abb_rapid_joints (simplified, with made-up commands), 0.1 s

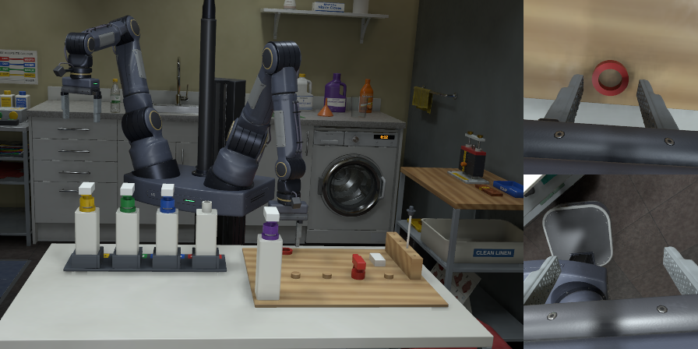R joints -2 -10 6 111 -19 82 11, 307 -259 356, 0 0 -100, 0 -100 0, 110. L joints 23 27 -34 130 16 11 -37, 225 417 42, 0 0 -100, 50 -87 0, 57. Torso joints 578. Base. Camera 1868 1034 635, -90 -38 -22, -40 91 5
T_ROB_R: MoveAbsJ [-2.0,-9.9,5.8,110.8,-19.0,82.3,10.8], v10, fine, tool0;
T_ROB_R: g_MoveTo 110.0;
T_ROB_L: MoveAbsJ [23.4,26.9,-34.3,130.3,15.5,11.1,-37.4], v10, fine, tool0;
T_ROB_L: g_MoveTo 56.7;
Set_torso [578.3];
Set_base [0.0,0.0,0.0];

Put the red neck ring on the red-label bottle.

T_ROB_L: MoveAbsJ [28.0,29.5,-29.8,129.7,16.6,8.2,-39.0], v200, fine, tool0;
Set_base [-0.1,0.2,0.0];
